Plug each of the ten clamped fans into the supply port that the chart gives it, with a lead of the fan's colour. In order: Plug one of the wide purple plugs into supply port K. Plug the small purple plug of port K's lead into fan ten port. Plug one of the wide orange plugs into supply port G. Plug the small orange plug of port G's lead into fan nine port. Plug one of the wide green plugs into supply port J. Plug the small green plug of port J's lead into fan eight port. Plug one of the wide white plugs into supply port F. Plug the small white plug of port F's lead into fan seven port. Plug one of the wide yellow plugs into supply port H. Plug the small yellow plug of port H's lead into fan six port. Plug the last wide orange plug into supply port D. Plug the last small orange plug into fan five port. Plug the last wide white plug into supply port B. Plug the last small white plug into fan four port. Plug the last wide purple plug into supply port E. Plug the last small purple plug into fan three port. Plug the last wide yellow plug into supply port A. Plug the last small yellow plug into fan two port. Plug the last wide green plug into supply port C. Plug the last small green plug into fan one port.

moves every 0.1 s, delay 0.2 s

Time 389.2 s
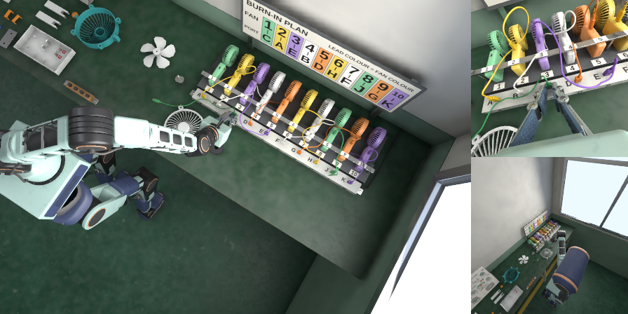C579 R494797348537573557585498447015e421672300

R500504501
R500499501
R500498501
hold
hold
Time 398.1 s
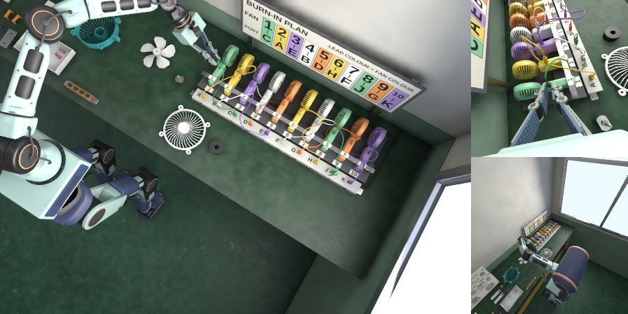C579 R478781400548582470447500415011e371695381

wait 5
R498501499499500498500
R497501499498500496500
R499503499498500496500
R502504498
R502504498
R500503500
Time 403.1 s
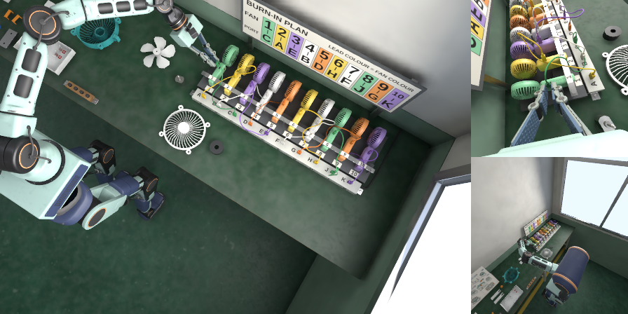C579 R477784400552579468447501416011e367700383

R502496498
R502495498
R501496499
hold
hold
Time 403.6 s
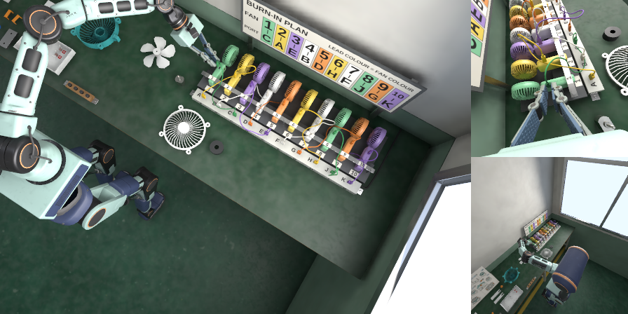C579 R477783400551580468446501416011e368698383

R500500500500500500537
hold
hold
hold
hold
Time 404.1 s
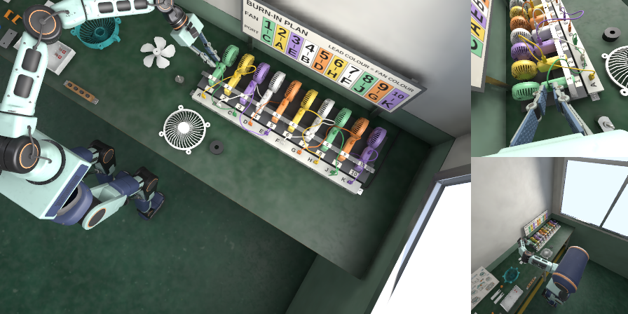C579 R477783400551580468446501416029e368698383

hold
R499498501
R496486503
R491471504
R487460504
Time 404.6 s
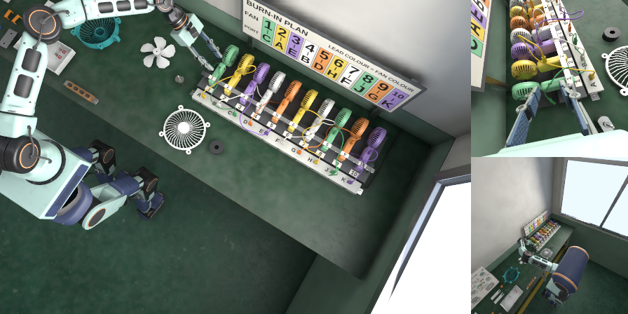C579 R477782400551580468446501416048e367697383

R484455501
R478453490500501500500
R472455480
R471458475
R474465476
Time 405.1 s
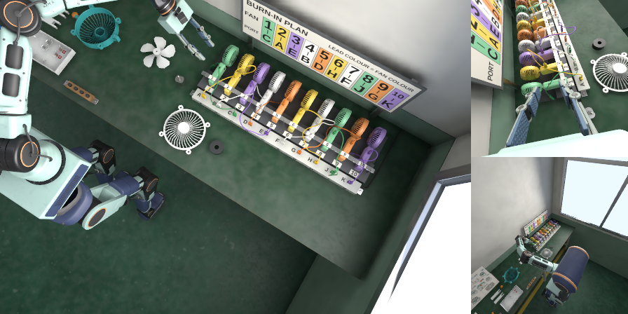C579 R468759399552580469446502416048e355679379

R481475481
R488484488
R495493494
hold
R500500500
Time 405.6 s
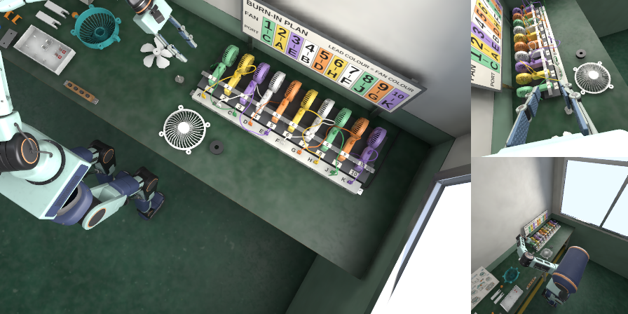C579 R457745389552580469446502416048e344667373

hold
R501502501500500501482
R507512507502497506500e517501500
R515525514504494513500e537502498
R522535519505491519500e557507496
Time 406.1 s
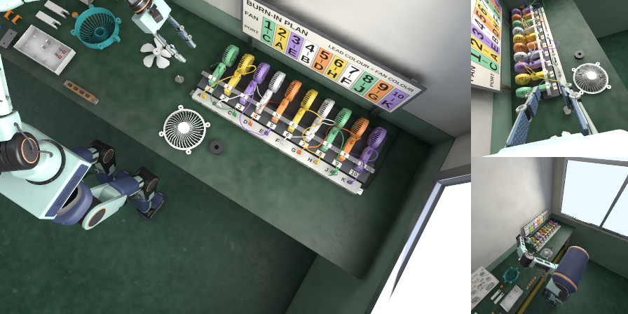C579 R457746389550581469447501415045e347668373

R525542522506490522500e570517493
R525543523506490523500e575530492
R524542523505491523500
R520538518504492519500
R516535513504494515500
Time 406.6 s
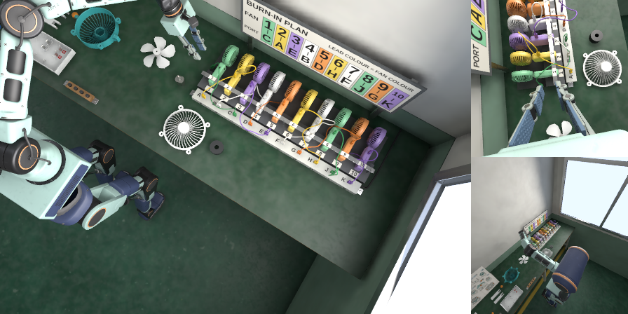C579 R469765400521596482462491408030e383681371

R510530509503496511500
R506526504502498506500
R502518501501499502500
R499510500
R500505500
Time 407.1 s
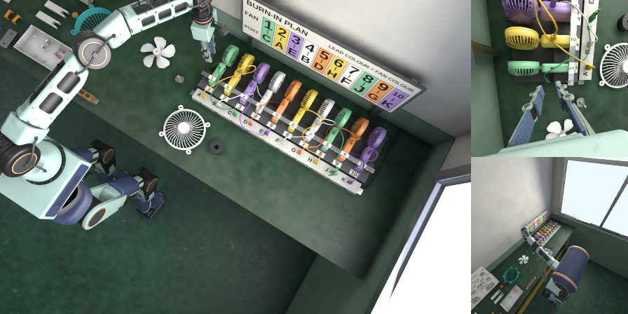C579 R475782405501599486471487405030e403702364

R500503500
hold
hold
hold
hold
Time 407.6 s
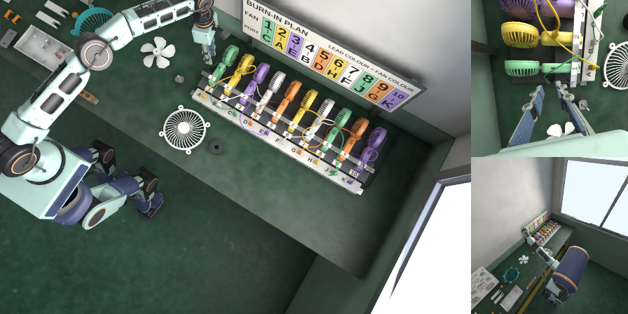C579 R475784405502599487471488405030e402702365

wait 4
R499512500500500500490
R498523501
R498526501
R500521500
R500516498
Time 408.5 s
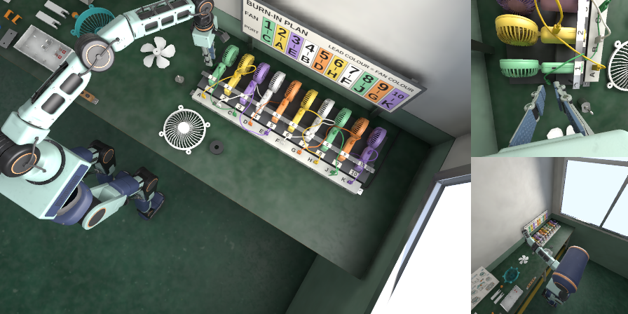C579 R474792405501599486471487405020e402705365

R500513498
R500508500
R500505500
hold
hold
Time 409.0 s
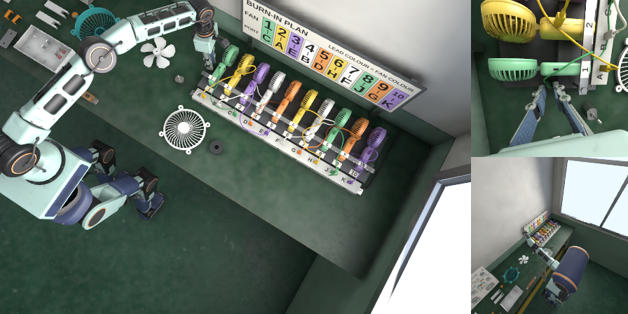C579 R474798405501599487471488405020e402708366

R500500500
hold
hold
hold
R500500500500500500480
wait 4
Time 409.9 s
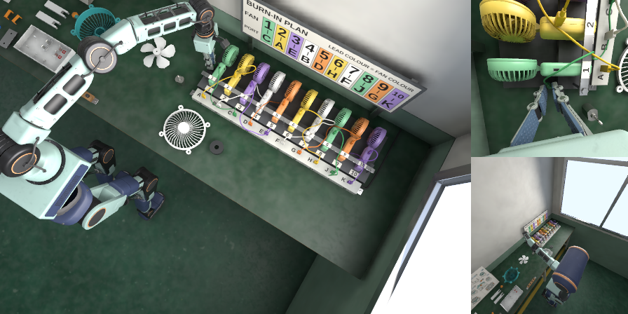C579 R474798405502599487471488405008e402708366

hold
R500498500
R499485502
R499470504
R500459505500498499500
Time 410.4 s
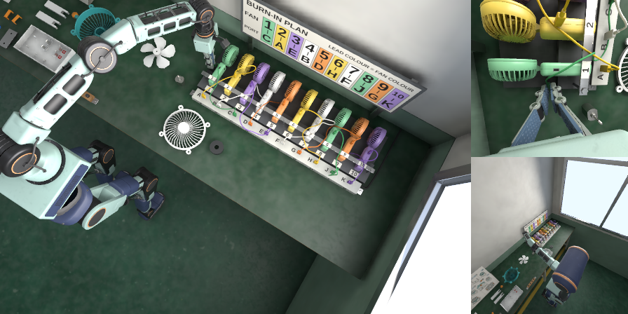C579 R474795405501599487471488405007e402707366

R503456502500495498500
R513453496501488495500
R525453488502480491500
R538458479504472488500e486453491
R545463474506468486500
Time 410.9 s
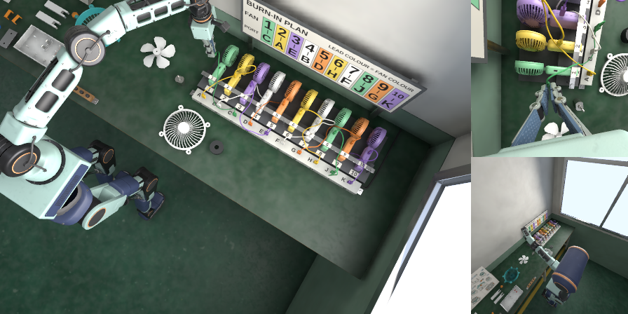C579 R480771404512599490488492401007e398690364

R548465471508466486500
R547464471509466486500
R542469475509470489500
R535474480509475492500
R526481485507482494500
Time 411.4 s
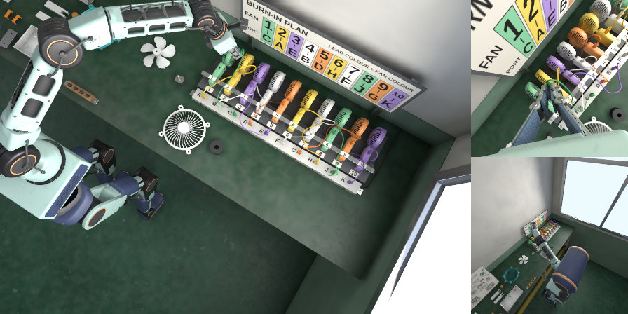C579 R504753390532593519546502411006e401668347

R517487489505488496500
R507494496503494498500
hold
hold
R500500500
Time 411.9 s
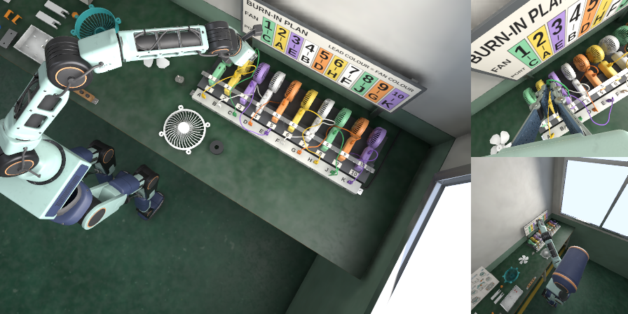C579 R512747385533588533563506423006e407666337

hold
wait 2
B499503500
B498509499
B497516499
B496522499
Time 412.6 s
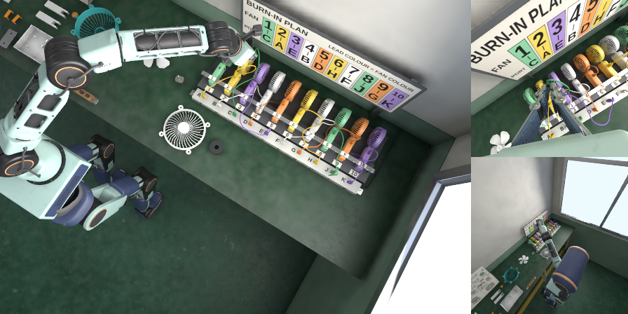C579 R511747385533589533563506422006e405666337

B495526499
B495530498
B494533498
B493534498
B493535498
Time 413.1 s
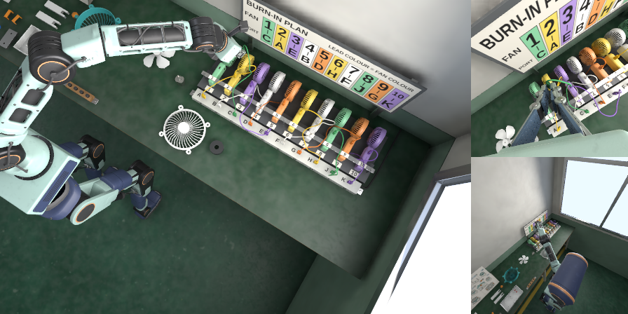C579 R499747389533589533562506422006e392666342

R500499500 B494534498
B494532498
B495528498
B496523498
B497518499
